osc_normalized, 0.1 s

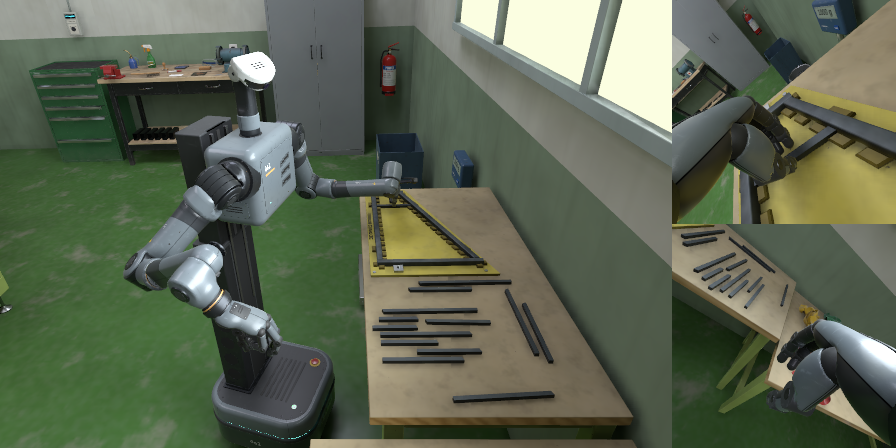R 300 -518 177, 5 1 -100, 98 18 5, 41, tips 17 18 124, 26 76 125, 6 76 125, -13 41 66. L 396 505 38, 0 6 -100, 26 -96 -6, 11, tips 17 -32 123, 25 -60 125, 6 -59 124, -14 -42 57. Base. Camera 712 -1133 909, -29 81 -51, 95 31 -4

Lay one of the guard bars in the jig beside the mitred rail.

[0.000, 0.000, 0.000, 0.000, 0.000, 0.000, 0.13, 0.000, 0.000, 0.000, 0.000, 0.000, 0.000, 0.000, 0.000, 0.000, 0.000, 0.000, 0.000, 0.010, -0.036, 0.073, 0.000, -0.001, -0.042, 0.67, 0.000, 0.000, 0.000, 0.000, -0.007, 0.000, 0.000, -0.007, 0.000, -0.001, -0.002, 0.016, 0.000, 0.000, 0.000]
